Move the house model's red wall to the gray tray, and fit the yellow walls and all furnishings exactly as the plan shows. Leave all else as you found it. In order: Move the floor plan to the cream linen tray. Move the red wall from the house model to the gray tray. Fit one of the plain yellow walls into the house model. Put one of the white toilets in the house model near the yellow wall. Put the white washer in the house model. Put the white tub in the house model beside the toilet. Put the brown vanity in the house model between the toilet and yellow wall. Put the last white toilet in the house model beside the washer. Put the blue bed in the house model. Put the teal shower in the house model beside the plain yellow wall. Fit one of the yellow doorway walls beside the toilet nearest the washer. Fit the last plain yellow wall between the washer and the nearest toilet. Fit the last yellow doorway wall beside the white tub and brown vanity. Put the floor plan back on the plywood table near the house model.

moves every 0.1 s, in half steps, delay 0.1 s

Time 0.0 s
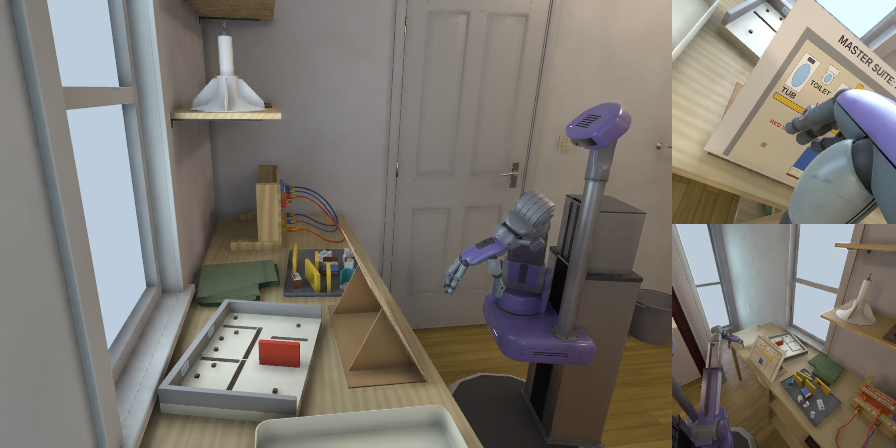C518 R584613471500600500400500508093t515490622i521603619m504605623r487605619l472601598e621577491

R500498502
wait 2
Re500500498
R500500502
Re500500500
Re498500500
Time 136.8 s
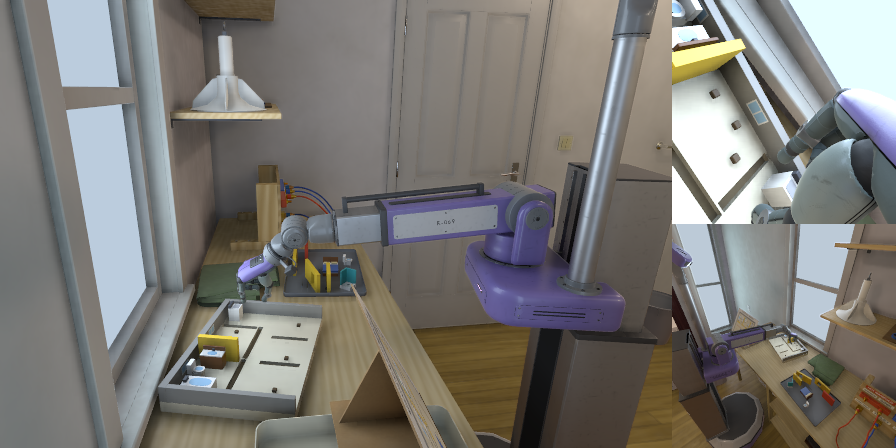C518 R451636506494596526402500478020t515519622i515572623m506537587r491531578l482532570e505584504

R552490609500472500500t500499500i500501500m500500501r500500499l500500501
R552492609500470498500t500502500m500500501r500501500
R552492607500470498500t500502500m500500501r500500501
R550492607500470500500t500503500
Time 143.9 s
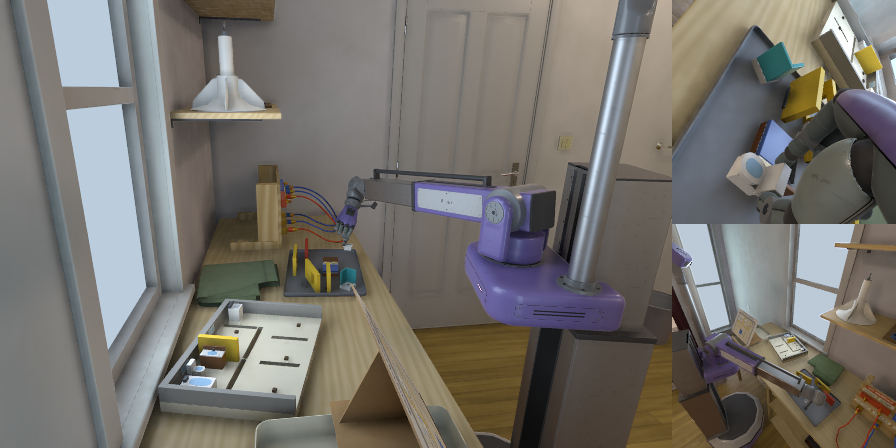C518 R511643636474597503487500401007t515528622i515565622m506534579r492530571l483531564e537591641

R454474418500522500500
R448474407500526500500
R445478401500528500500
R445482399500532500500
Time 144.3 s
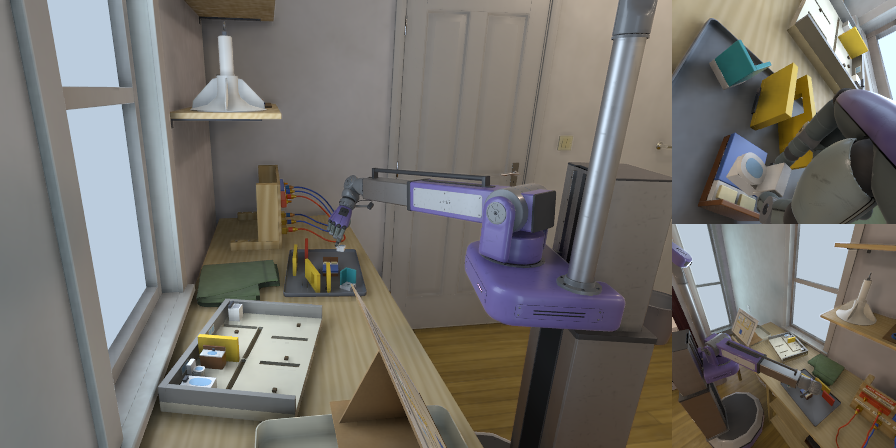C518 R501639618476597508470500405007t515528622i515565622m506534579r492530571l483531564e533587622

R445486400500534500500
R443486398500534500500
R443488398500534500500
R445490400500536500500
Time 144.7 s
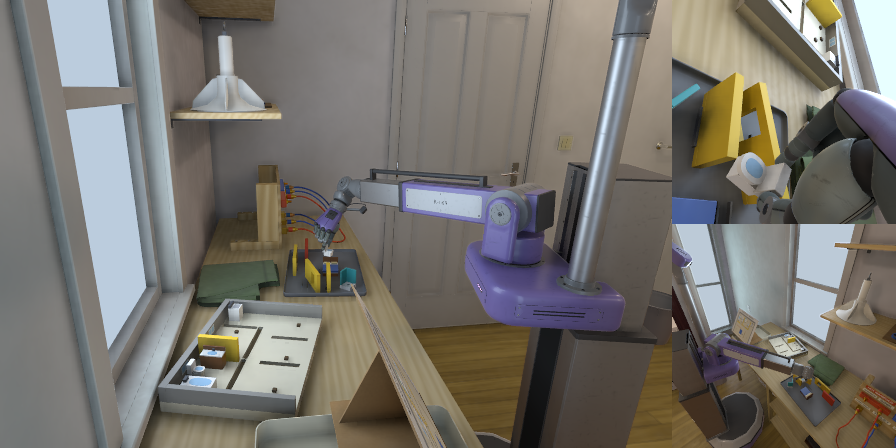C518 R490637600479597513451501413007t515528622i515565622m506534579r492530571l483531564e528584599

R445490400500538502500
R443490400498538502500
R443490400498538502500
R443492400500538500500
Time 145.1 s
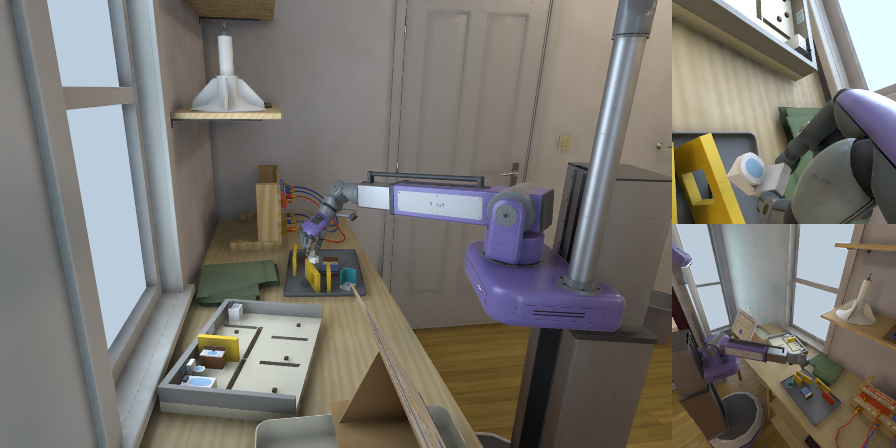C518 R479635580483597518430501429007t515528622i515565622m506534579r492530571l483531564e523582575

R443492400500540500500
R441492400500538502500
R441492400500538502500
R443492402498538502500
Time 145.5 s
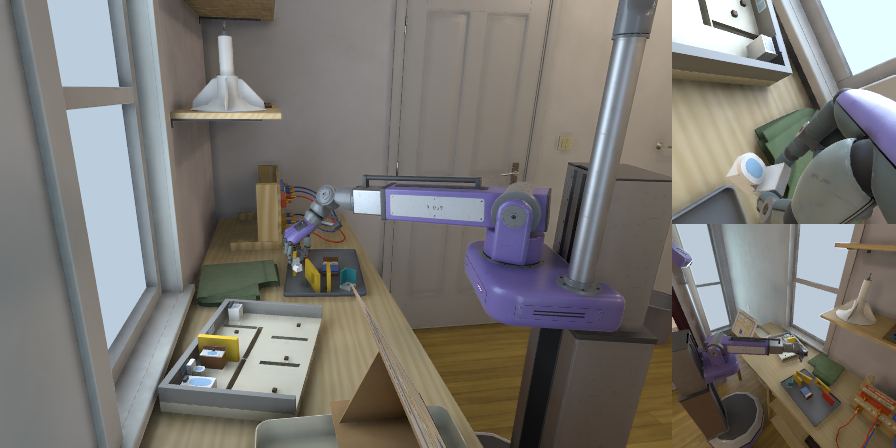C518 R467633559490597522413502451007t515528622i515565622m506534579r492530571l483531564e516581552

R443492400498538500500
R443492400500536500500
R443494402500534502500
R443496402498534502500
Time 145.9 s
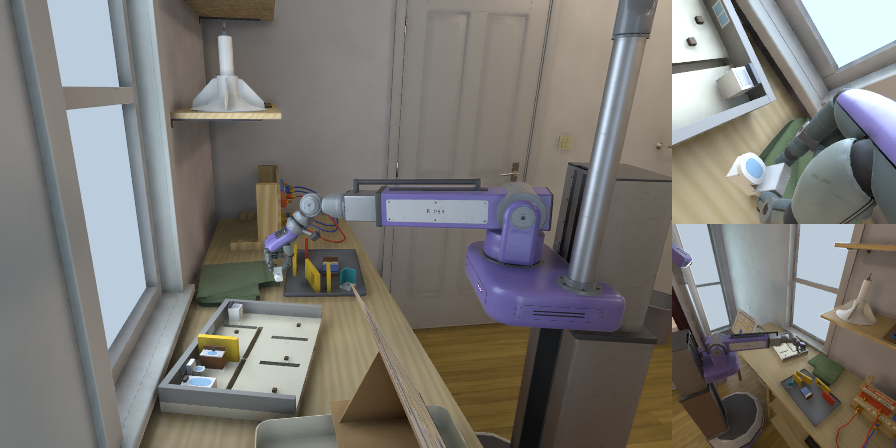C518 R454632537497597524402502479007t515528622i515565622m506534579r492530571l483531564e507580529

R443498402498534500500
R444500404498532500500
R446504405498530500500
R449508411498526502500
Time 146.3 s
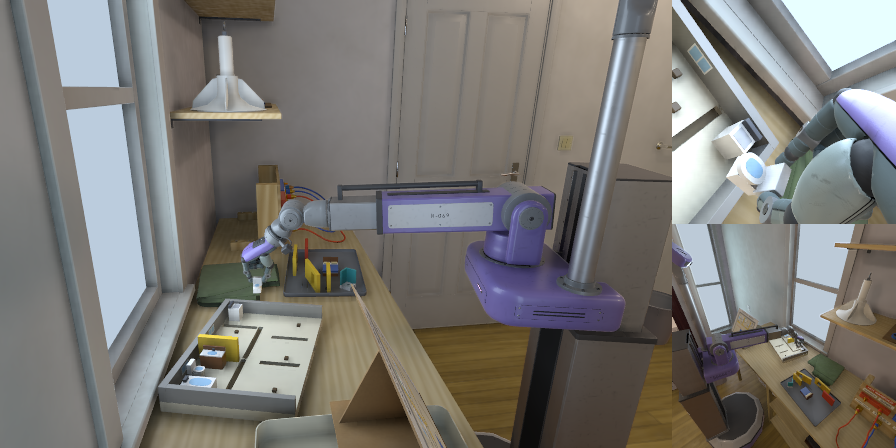C518 R442633516502597523400502501007t515528622i515565622m506534579r492530571l483531564e494580508

R460508428500520502500
R469506446500514502500
R483504470498508500500
hold
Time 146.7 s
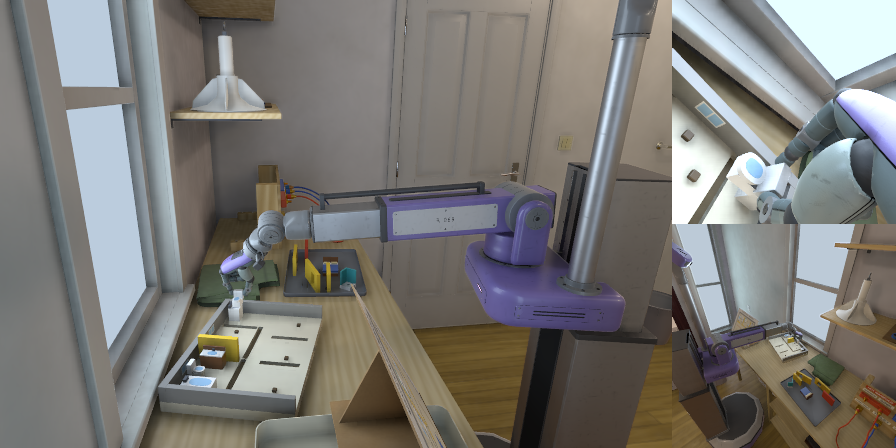C518 R436634505504597523401501512007t515528622i515565622m506534579r492530571l483531564e486582495

R502498502
hold
hold
hold
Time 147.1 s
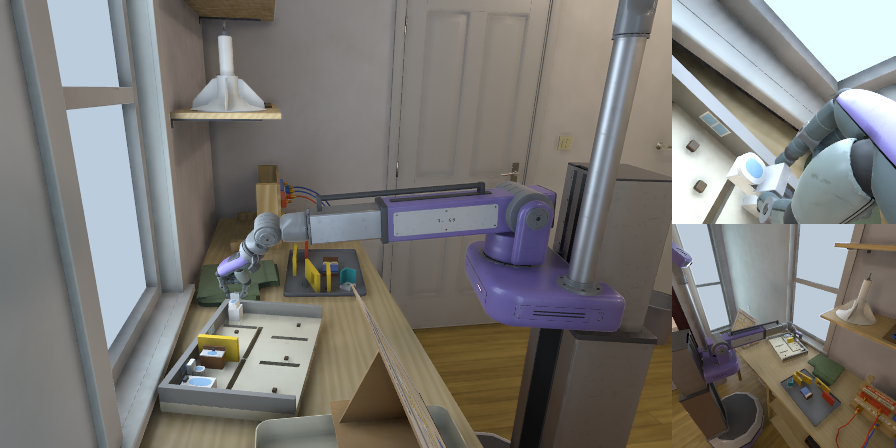C518 R435634504504597522401501513007t515528622i515565622m506534579r492530571l483531564e486582495

hold
R503498504
R503498506
hold
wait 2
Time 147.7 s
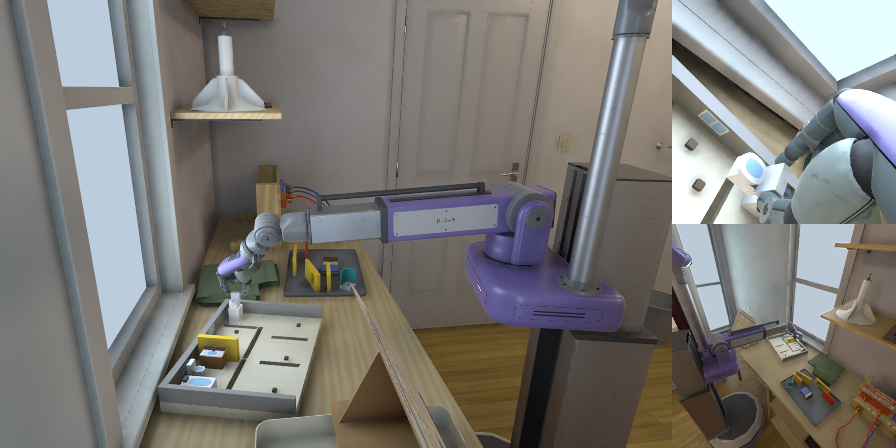C518 R435635505504597522401501513007t515528622i515565622m506534579r492530571l483531564e486582496

R504522499
R506548497
R504564499
R502562502
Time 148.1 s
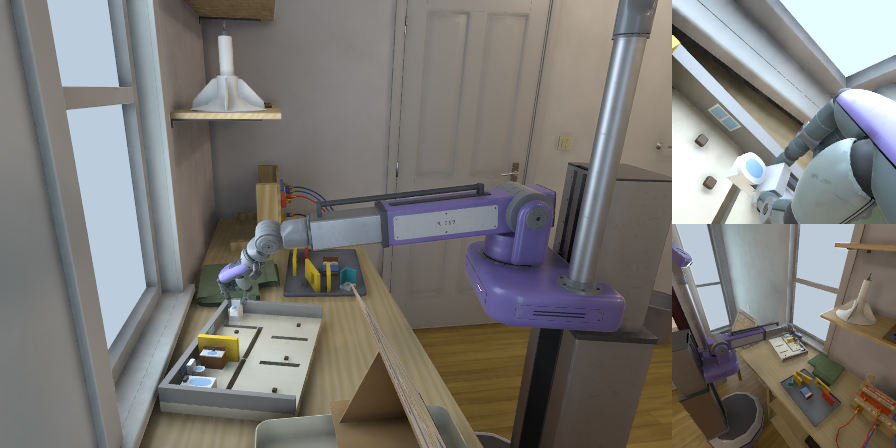C518 R436645504504597523401501513007t515528622i515565622m506534579r492530571l483531564e487589495

R502550502
R502536502
R502518502
hold
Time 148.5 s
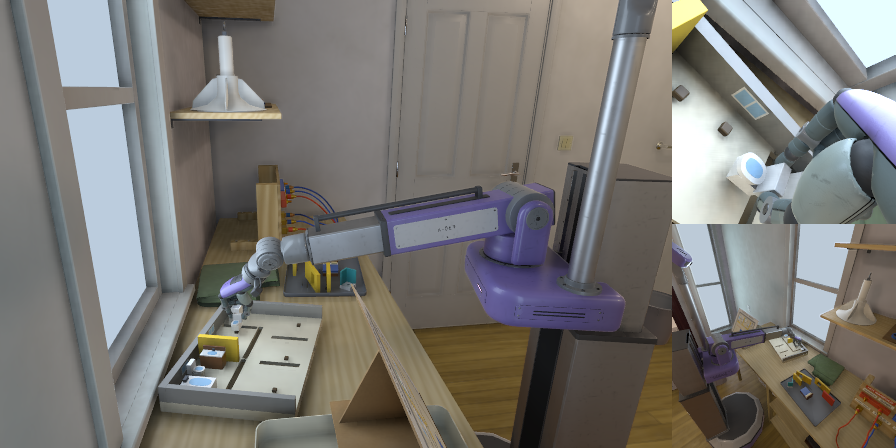C518 R436651504504597522401501513007t515528622i515565622m506534579r492530571l483531564e486596495

R502498502
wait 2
R500500500
R500502500
R500506502
R502506502
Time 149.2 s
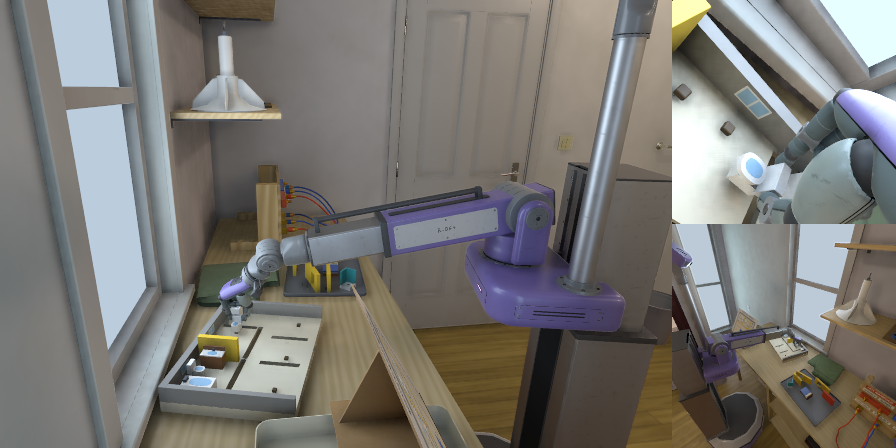C518 R436652504504597522401501513007t515528622i515565622m506534579r492530571l483531564e486597495

R502506502
R502504502
R500504502t501504499l501500500
R500504502
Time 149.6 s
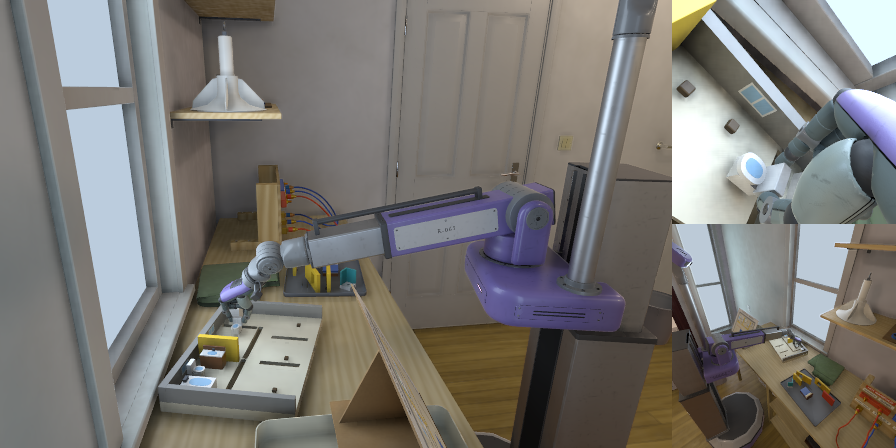C518 R436654504504597522401501513007t515528622i515565622m506534579r492530571l483531564e486599495

R502504502
hold
hold
hold
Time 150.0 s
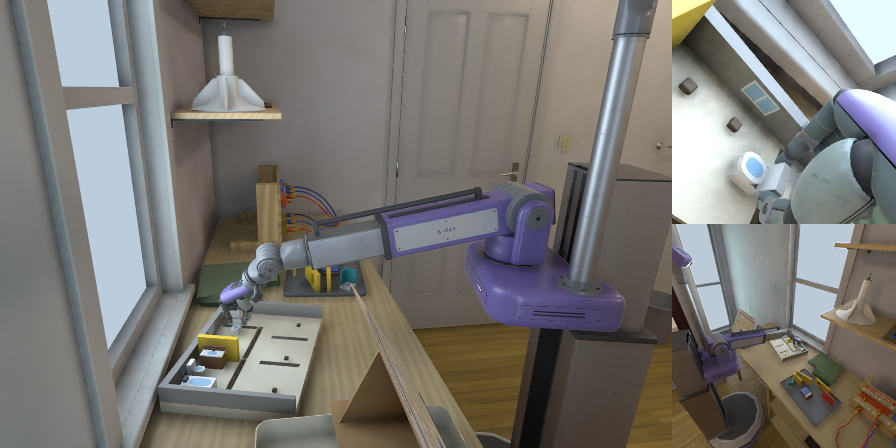C518 R436654504504597522401501513007t516528622i515565622m506534579r492530571l483531563e486599495

Rt500502500i500498500r500500499
Rt500501500i500501500r500500501l500500501
Rt500499500r499500500l499500500
Rr500500499l501500500
Rt500498500i500501500r500500499l501500500
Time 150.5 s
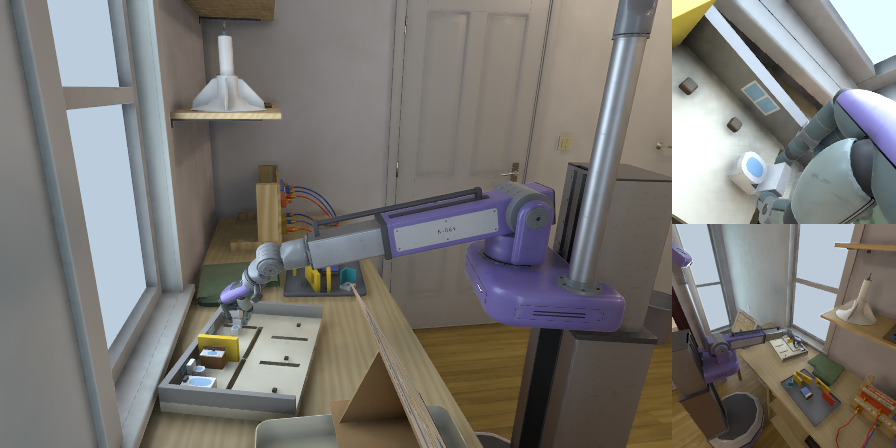C518 R436654504504597522401501513008t515527622i515567622m506534579r492530571l482531563e486599495

Ri500502500l501500500
Rt500495500i500506500m500500501r500500501
Rt500492500i500508500m500501503r500501503l500500502
Rl500501505
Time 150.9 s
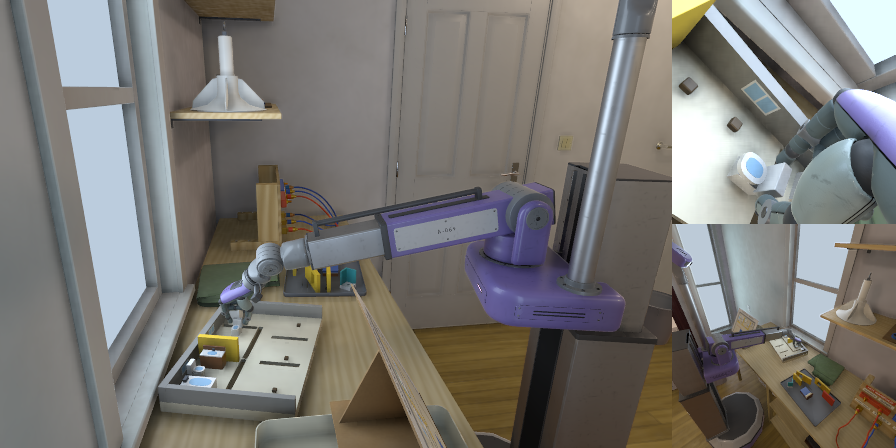C518 R436655504504597522401501513015t515523622i515572622m507534580r492530572l483530563e486599495

Rm500501503r499501503l500501505
Ri500502500m500501503r499501503l500502505
Rm500501503r499501503l500501502
Rm500501503l500501502
Rm500501503r500500501l500501502
hold
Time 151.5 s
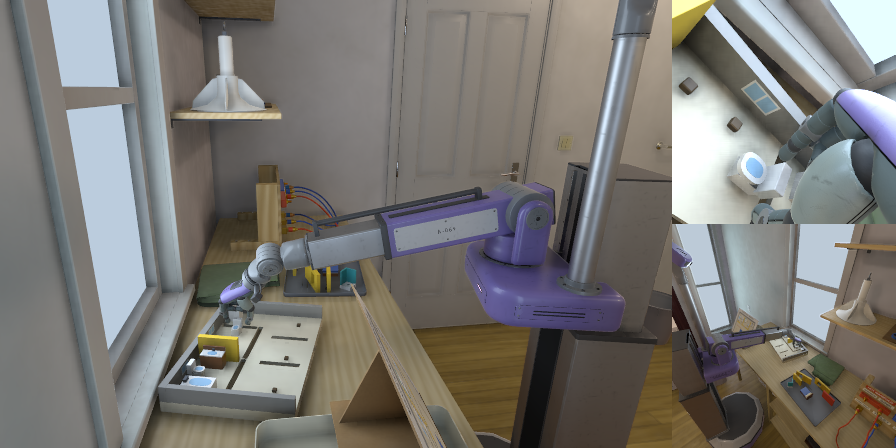C518 R436654504504597522401501513023t515519622i516576622m507536586r491532578l482532570e486599495

hold
R502484502
R502468502i500501500
R502452502
R500444502
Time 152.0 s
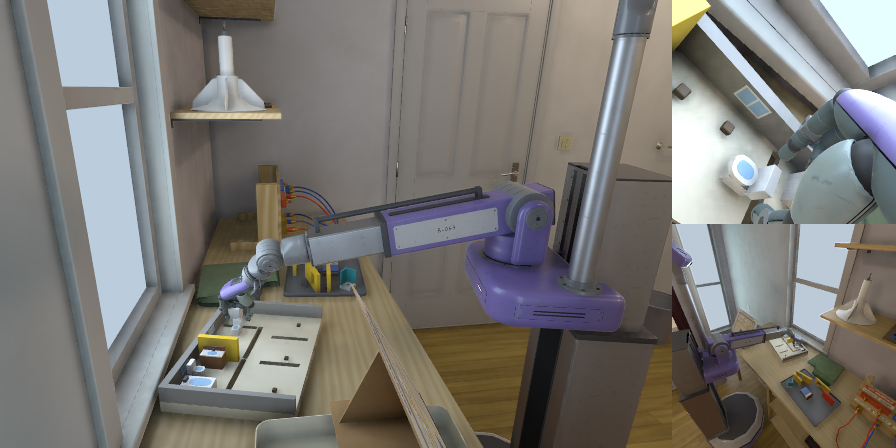C518 R436648504504597522401501513023t515518622i516577622m507536586r491532578l482532570e486595495

R500442502
R502450500
R502468502
hold
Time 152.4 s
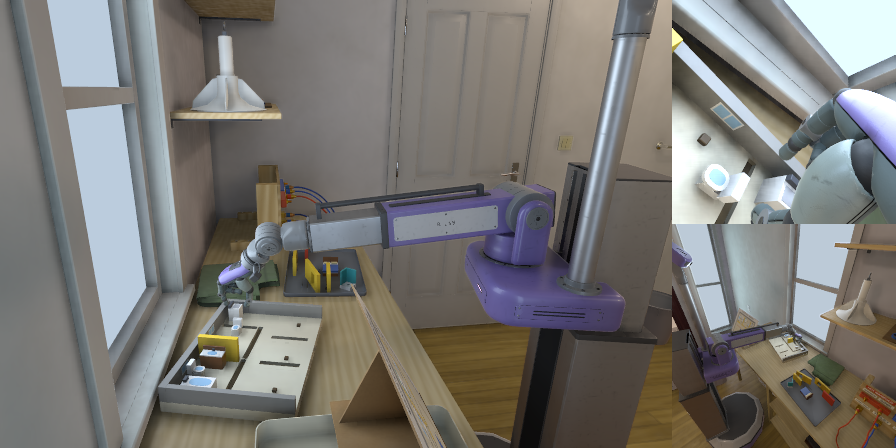C518 R436639504504597522401501513023t515518622i516577622m507536586r491532578l482532570e487587495

hold
hold
R517496530t500496500i500504500
R534492559498498500500t500493500i500507500
R548490583496498501500t500490500i500510500
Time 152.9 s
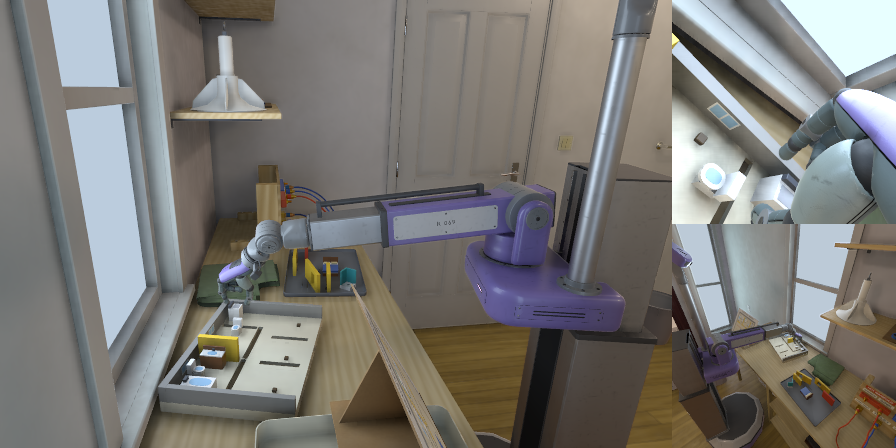C518 R438639508504597522401501513026t515517622i516579622m507536586r491532578l482532570e490586500

R552488597494498501500t500490500i500510500
R555488602494496501500
R557488604494496501500
R557492602496496501500
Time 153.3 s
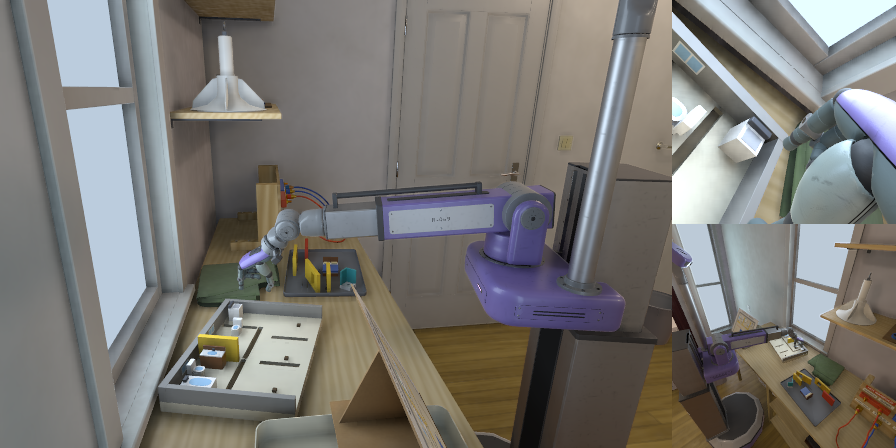C518 R448637527503598518400501510042t515506622i516590622m507536586r491532578l482532570e501584519

R555494602496496501500
R555494602494496501500
R557496602494498501500
R557498602494498501500
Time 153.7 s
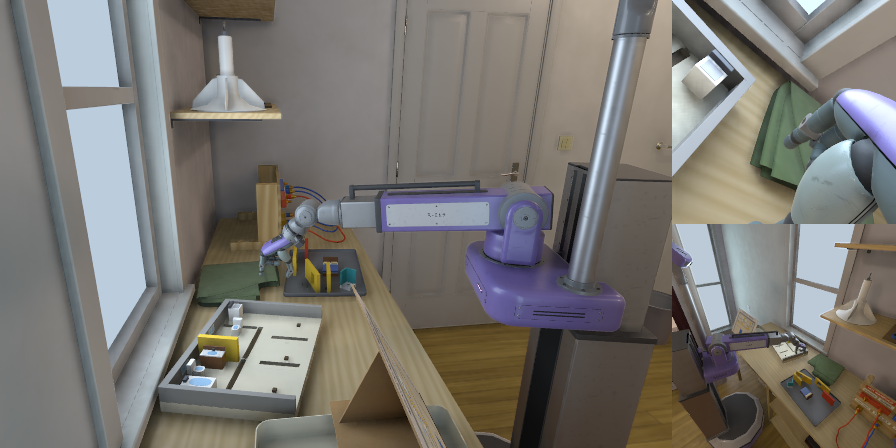C518 R459636548502599514400501507043t515506622i516590622m507536586r491532578l482532570e512583538

R555500602494496501500
R555502602494496499500
R555504602494496499500
R557506602494496501500
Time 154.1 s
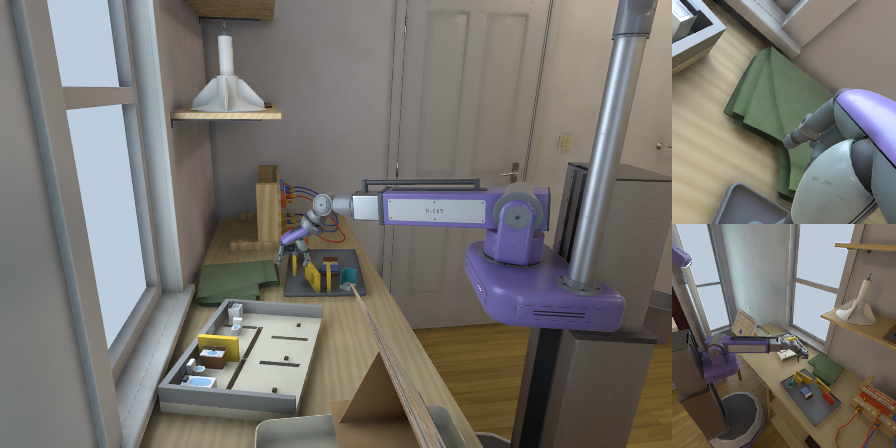C518 R471637569501600510400501504043t515506622i516590622m507536586r491532578l482532570e522584558

R555506600494496501500
R555508600494496499500
R555510602496498499500
R555514600496498501500
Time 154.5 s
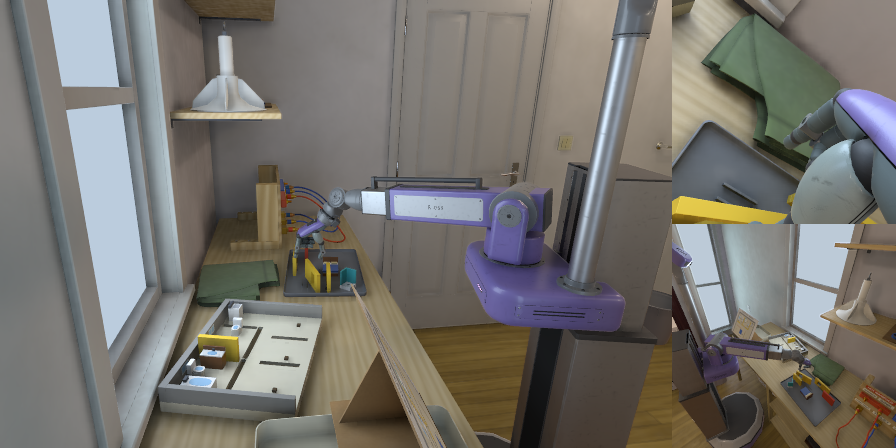C518 R483639592500600505400500501043t515506622i516590622m507536586r491532578l482532570e530585578

R555514599496496501500
R552514595496496499500
R549514591496498499500
R543512576
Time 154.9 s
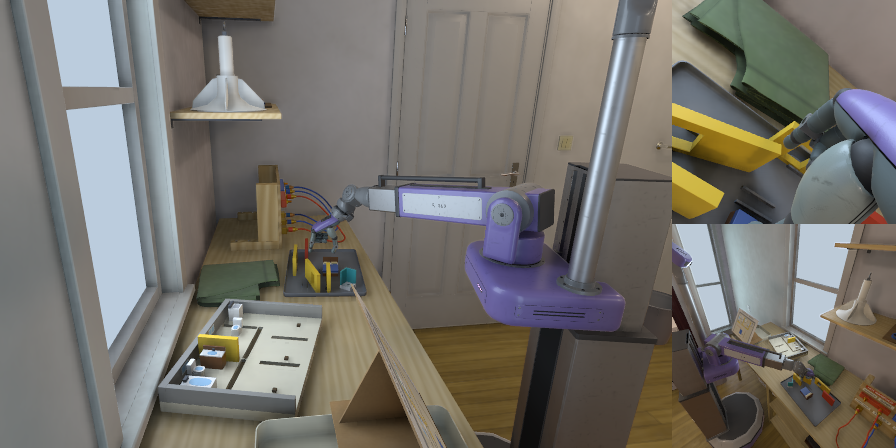C518 R493642610500600501400500499043t515506622i516590622m507536586r491532578l482532570e538588597

R534508559498500500500
R517502532
R506500511
hold
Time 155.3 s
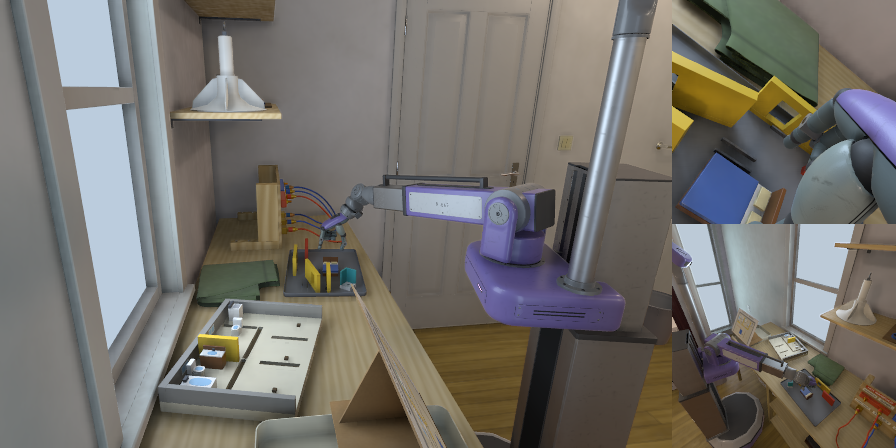C518 R498643620499600500400499499043t515506622i516590622m507536586r491532578l482532570e542590605

hold
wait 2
R499498496
hold
hold
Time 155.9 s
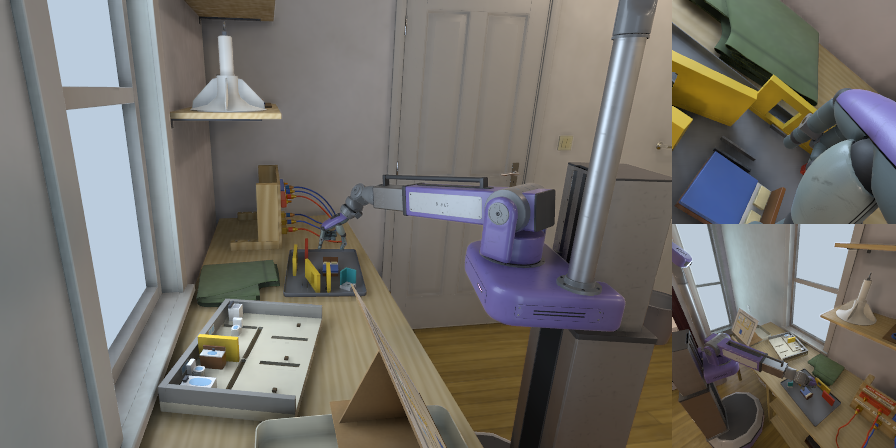C518 R498643620500600500400500499043t515506622i516590622m507536586r491532578l482532570e542590605

hold
R500528500
R500558500500498498500
R500576500
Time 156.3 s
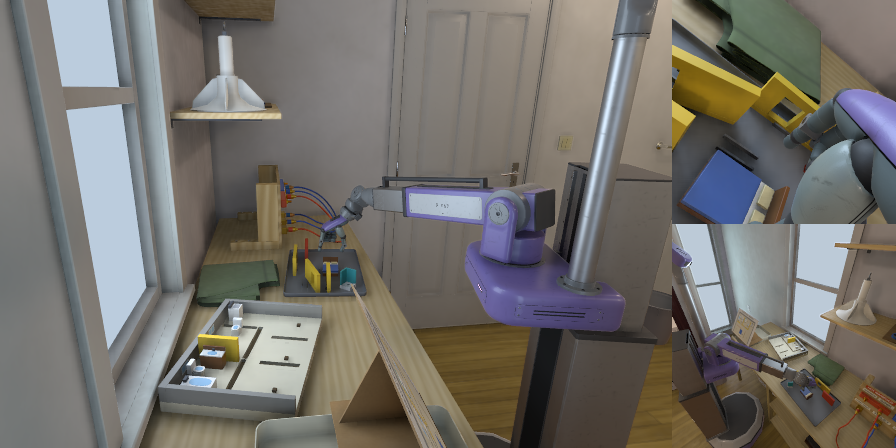C518 R498649620500600500400500498043t515506622i516590622m507536586r491532578l482532570e541594605

R500574500
R500562498
R502544498
R502522500
